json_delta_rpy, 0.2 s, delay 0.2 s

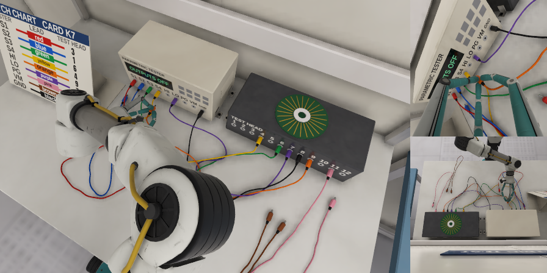R 673 73 82, 76 1 -65, -65 -1 -76, 7, tips 0 -6 198, 10 5 199, -11 6 199. Base. Camera 386 -288 724, 40 21 -89, 47 -88 0

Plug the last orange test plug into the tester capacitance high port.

{"arm": {"position": {"x": -0.6, "y": -0.4, "z": -0.2}, "grip": 0.00}}
